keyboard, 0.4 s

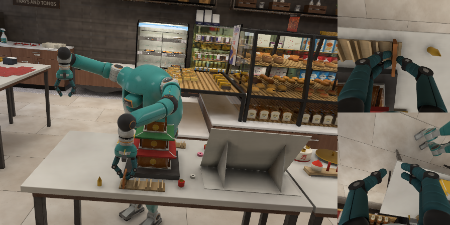R -568 465 1563, 0 100 0, 94 0 33, 31, tips 0 -24 145, 12 23 146, -12 24 146. L -130 628 1003, 0 100 1, -100 0 0, 9, tips 0 15 145, 12 -13 147, -12 -11 147. Base. Camera 678, 3 32 95, 100 -8 0

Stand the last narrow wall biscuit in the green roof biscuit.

L> f4 x9 thumb 0 -3 -1 index 0 2 0 middle 0 3 -1
